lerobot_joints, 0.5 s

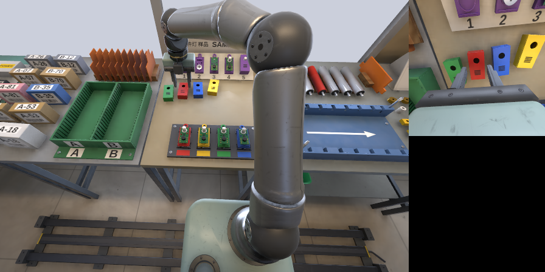R joints -5 36 35 80 -21 71 41, 553 270 48, 0 0 -100, 1 -100 0, 47. Torso joints 315. Camera 2 153 513, 54 3 -84, 5 -100 0
{"j1.pos": -5.2, "j2.pos": 35.7, "j3.pos": 35.2, "j4.pos": 79.9, "j5.pos": -20.8, "j6.pos": 71.1, "j7.pos": 41.4, "grip.pos": 43, "t1.pos": 315.0}

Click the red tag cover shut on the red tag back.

{"j1.pos": -5.4, "j2.pos": 36.2, "j3.pos": 34.7, "j4.pos": 81.8, "j5.pos": -21.2, "j6.pos": 68.6, "j7.pos": 41.9, "grip.pos": 43, "t1.pos": 314.9}
